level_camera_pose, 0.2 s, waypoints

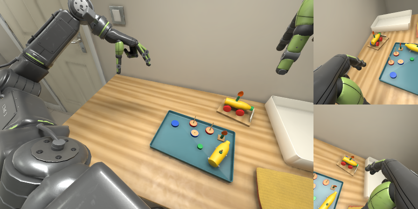R 243 105 242, 0 100 0, 61 0 79, 96, tips 15 -12 123, 24 105 124, 6 106 125, -10 40 66, -21 39 60. L -88 245 462, 18 96 -23, -92 9 -38, 96, tips 15 12 123, 23 -106 124, 6 -106 125, -10 -40 66, -22 -39 59. Base. Camera 1349, 0 70 72, 100 0 0
R561526311500600500561500579096t500500500i500500500m500500500r500500500l500500500 L478561365518596477408509462096t500500500i500500500m500500500r500500500l500500500 B500500500

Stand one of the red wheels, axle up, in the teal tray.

Ri499500500 L493573368516596475402512482096
